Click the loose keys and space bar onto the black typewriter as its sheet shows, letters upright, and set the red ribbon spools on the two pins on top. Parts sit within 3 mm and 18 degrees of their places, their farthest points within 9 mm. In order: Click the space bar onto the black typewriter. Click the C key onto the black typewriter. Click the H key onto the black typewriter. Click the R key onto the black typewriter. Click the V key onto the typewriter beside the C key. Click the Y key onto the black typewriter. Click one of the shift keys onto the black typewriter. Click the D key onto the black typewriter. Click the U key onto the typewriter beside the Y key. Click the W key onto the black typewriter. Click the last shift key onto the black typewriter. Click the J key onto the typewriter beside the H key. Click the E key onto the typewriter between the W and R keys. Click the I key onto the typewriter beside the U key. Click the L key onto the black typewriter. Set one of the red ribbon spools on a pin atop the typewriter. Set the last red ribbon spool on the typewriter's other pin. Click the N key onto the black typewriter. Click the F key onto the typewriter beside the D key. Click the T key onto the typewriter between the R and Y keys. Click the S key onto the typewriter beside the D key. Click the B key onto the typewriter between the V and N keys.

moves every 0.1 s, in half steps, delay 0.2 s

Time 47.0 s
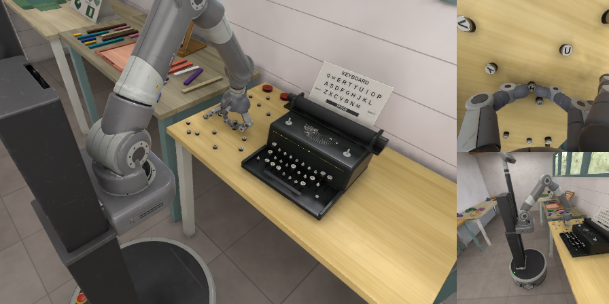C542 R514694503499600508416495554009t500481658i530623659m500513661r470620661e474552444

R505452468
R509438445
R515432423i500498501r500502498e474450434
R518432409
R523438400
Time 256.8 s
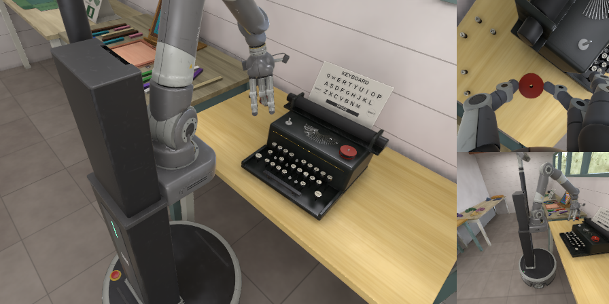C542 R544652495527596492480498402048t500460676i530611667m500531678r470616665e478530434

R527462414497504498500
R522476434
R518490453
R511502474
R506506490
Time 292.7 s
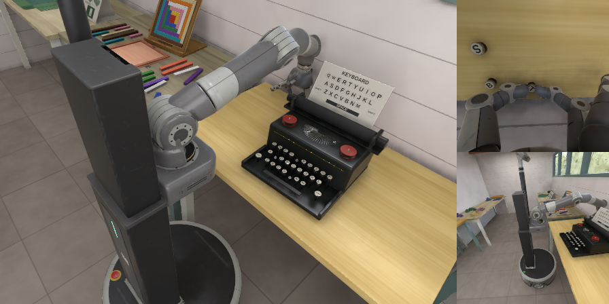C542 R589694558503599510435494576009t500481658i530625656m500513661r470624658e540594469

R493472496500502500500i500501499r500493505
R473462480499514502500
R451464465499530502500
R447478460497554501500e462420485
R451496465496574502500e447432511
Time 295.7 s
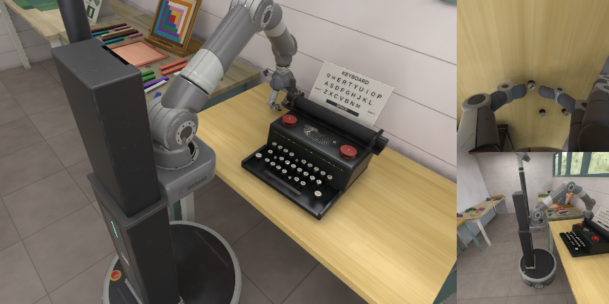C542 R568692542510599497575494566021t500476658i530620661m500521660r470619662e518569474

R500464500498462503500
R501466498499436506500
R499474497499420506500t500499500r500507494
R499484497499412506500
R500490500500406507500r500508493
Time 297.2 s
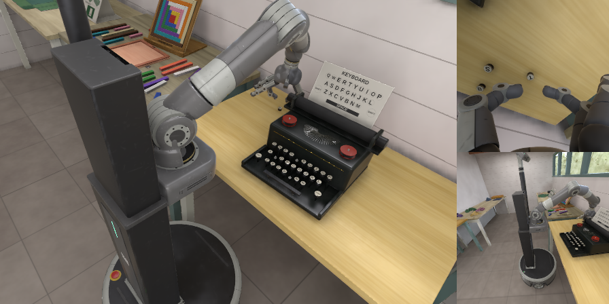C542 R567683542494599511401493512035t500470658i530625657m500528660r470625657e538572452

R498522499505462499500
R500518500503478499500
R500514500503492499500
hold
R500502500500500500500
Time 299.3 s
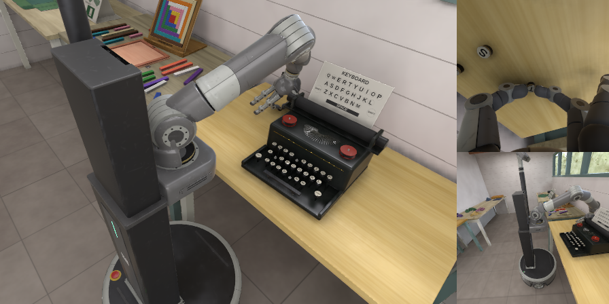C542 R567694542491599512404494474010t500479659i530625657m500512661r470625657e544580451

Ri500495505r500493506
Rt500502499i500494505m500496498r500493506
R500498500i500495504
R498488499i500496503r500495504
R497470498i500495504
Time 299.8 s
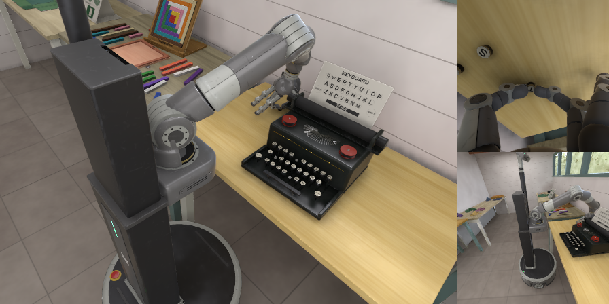C542 R567694542491599512404494474009t500479658i530619662m500512660r470618663e544579451

R489442491500502500500
R477418484498506499500i500496503r500498501
R464402475498510499500
R453396466500514500500i500499500r500498501e456422452
R446398457499516502500i500499500r500497502
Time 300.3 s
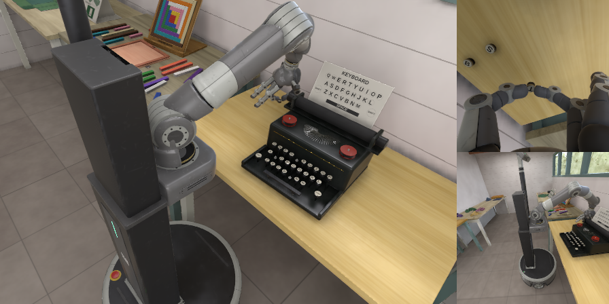C542 R563679539492599512403495477009t500479658i530613666m500512660r470613666e540571447

R443400451497518501500i500498501
R441404445497520501500
R444408438499522502500
R461414424499524502500
R481424413496526502500
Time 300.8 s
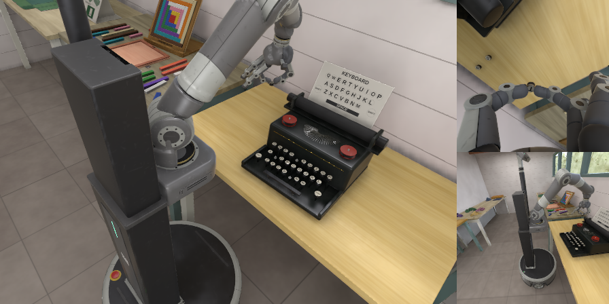C542 R547649524496599514400496497009t500479658i530611667m500512660r470611668e517544429

R519446407496526502500
R553472404499522502500
R575498402499520502500
R577514403499518502500
R570520399499518502500
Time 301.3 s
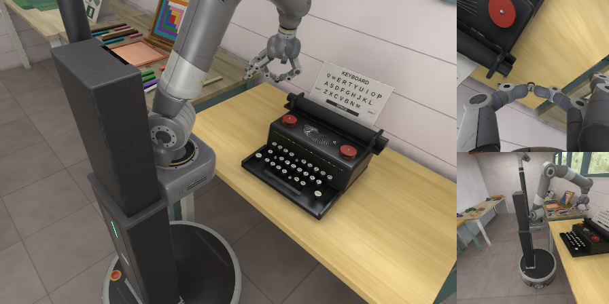C542 R552637501498599514402496517009t500479658i530611668m500512660r470611668e500534418

R557522394500520500500
R538522386498522499500
R521522383498522499500
R509530380500524500500
R500540384500524500500
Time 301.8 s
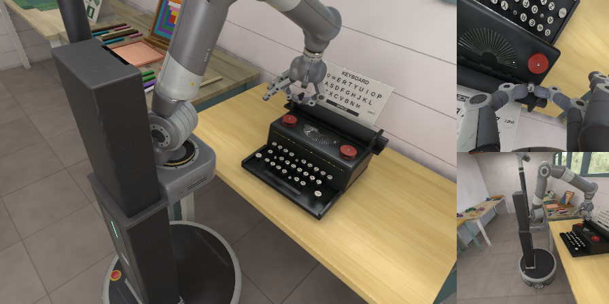C542 R567643472500599514407495536009t500479658i530611668m500512660r470611668e496533411

R494556395500520500500
R489570411500518500500e502502476
R490578434500514500500
R493578459498508499500
R496564484498504499500
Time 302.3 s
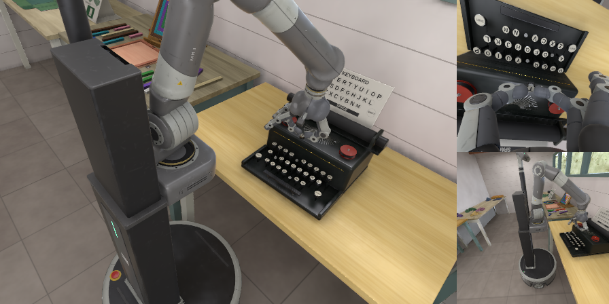C542 R567658443503599515416494553009t500479658i530611668m500512660r470610668e489531407

R497548494
R499528497
R500514500
R500506500
hold
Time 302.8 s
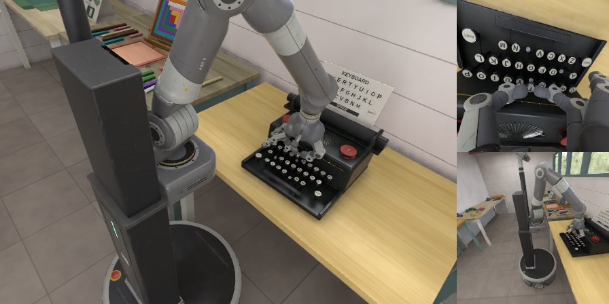C542 R566672439504599515417495556009t500479658i530611668m500512660r470610668e498534401

hold
hold
hold
R499502502500498500500
R498506503500496500500
R498508503500494500500
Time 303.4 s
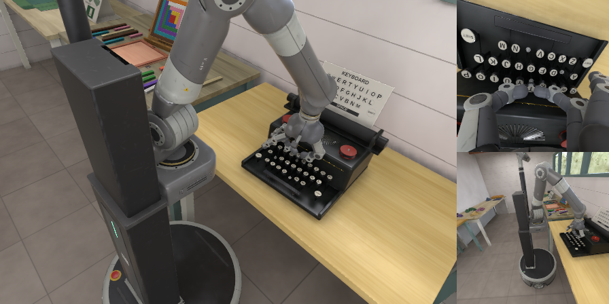C542 R566672439504599514417495555009t500479658i530611668m500512660r470610668e499535401

R501508503
R500508500500498500500
R500508500
R500506500
hold
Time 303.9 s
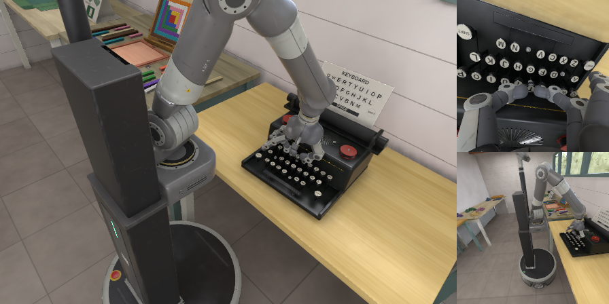C542 R566675440503599515415495552009t500479658i530611668m500512660r470610668e501536400

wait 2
Rt500501499m500498499
Rt500499500m500499500
Rt500498500m500502500
R500496500t500497500m500503500
Rt500498500i500503498m500506500r500503498
Rt500501500i500508494m500505500r500508494
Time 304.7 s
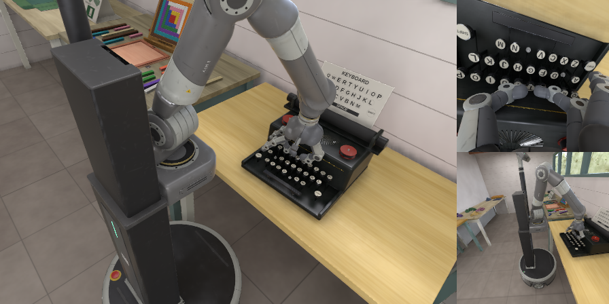C542 R566675440503599515415495552012t500478658i530611668m500513660r470610668e502536400

Rt500503500i500511492r500511492
Ri500510493r500510492
R500500500503500499500t500506500i500507494m500495500r500507494
R502500501510498494500t500506500
R502498504519498488500i500502498m500495500
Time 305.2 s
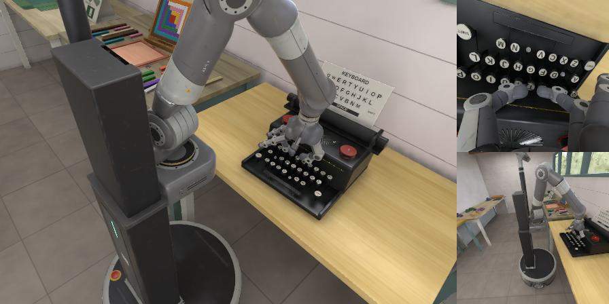C542 R566675440503599515415495552015t500480658i530623659m500518660r470622660e501536400

R502498504521498484500t500504500m500495500
R503500502521498484500t500504500m500495500
R503506502515498490500t500504500m500495500
R503510499t500505499
R501512503t500500499m500499499
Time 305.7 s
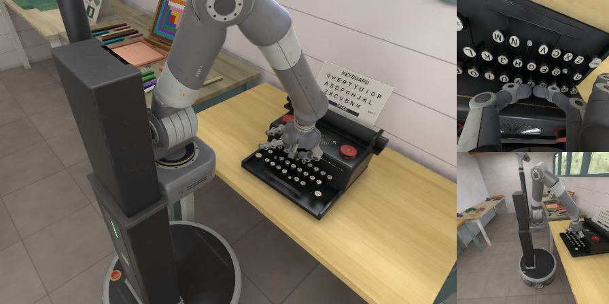C542 R567675441514594531413496550000t500487658i530622660m500509661r470624657e498536390

R499514502t500500499i500501499m500497498r500497503
R497514501i500499500r500495505
R497510501t500500501i500499501r500494505
R497500501r500497502
R497494501i500502498
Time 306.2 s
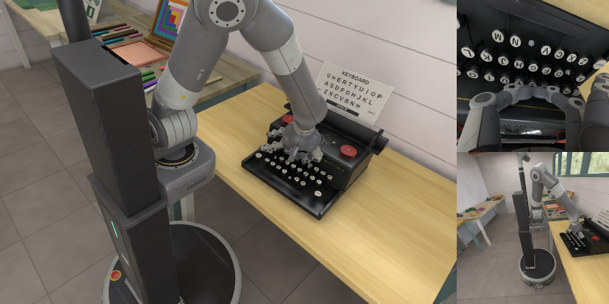C542 R567676441515594532413497550000t500488656i530618663m500508659r470620662e499537390

R497494501i500501499m500498500
Rr500505496
Ri500498502r500505496
Ri500497502
R500498500i500498501
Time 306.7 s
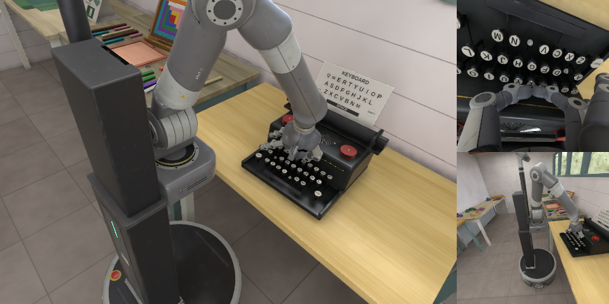C542 R567675441514594532413496550000t500487658i530620661m500508660r470615665e498536390

R500490500e499490502
R500476500i500499501e502476501
R500462500e500462500
R501452498e495456501
R500450500e492456502
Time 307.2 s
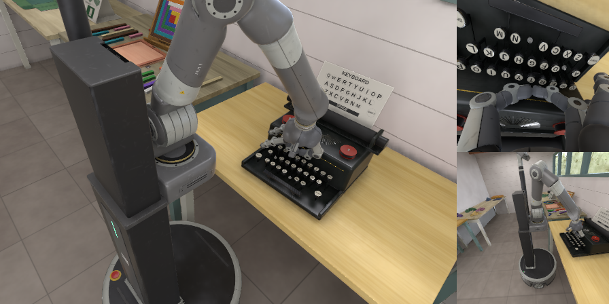C542 R567670441514594532413496550000t500487658i530617664m500508660r470616664e498532390

R500454500e495458501
R500462500e500460500
R500462500i500500499e503462499
R500462500e503460499
R500466500i500500499e505462499
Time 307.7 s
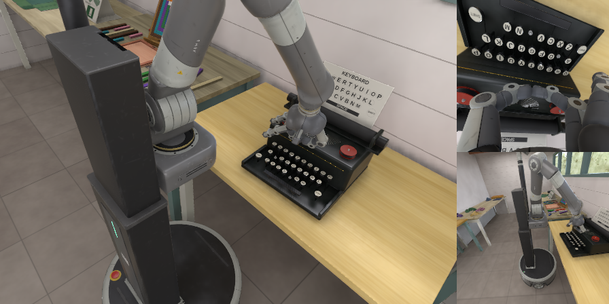C542 R567658441514594532413496550000t500487658i530616665m500508660r470616664e496522391

R500478500i500501500e512470495
Re508486498
Ri500499501
hold
Ri500499500
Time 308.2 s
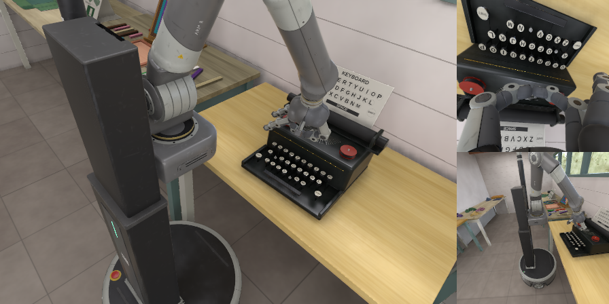C542 R567652441514594532413496550000t500487658i530616664m500508660r470617664e498514390

hold
R498496503500502500500t500500499i500501499m500499499r500504497
R496486511499504502500t500494500i500504497m500506500r500505496
R494478527500510504500t500487502i500508494m500516500r500505496
R491474555500518507500t500484501i500508494m500519500r500505495
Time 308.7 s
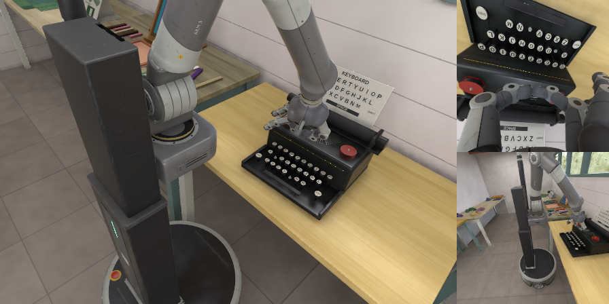C542 R566651442514594531414496551000t500486657i530616664m500509660r470619662e497513392

R488474581501524510500i500506495r500504496e495488548
R488478592500524512500r500504496e503492548
R489480595498524511500r500503497e508496551
R489484595499520509500e510500547
R491486596499516506500t500499500e513502545
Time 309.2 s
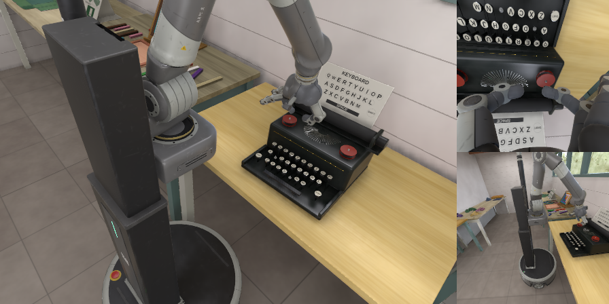C542 R563645463512595528428489568033t500471658i530624657m500527660r470620661e496510405

R489486595497512505500r500503497e517504542
R489488595495506501500r500503497
R489490595494500499500r500503497
R491492599491488495500r500506494
R495494601486476492500
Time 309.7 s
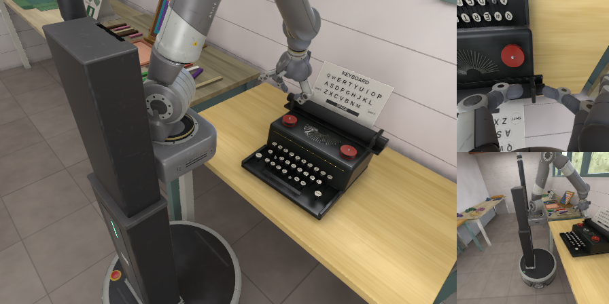C542 R561642487511597523435489575034t500470658i530624657m500527660r470618663e500511415

R504508601483468493500
R515526599480458495500
R531546587478458499500
R544564572480466502500
R550578557484476507500
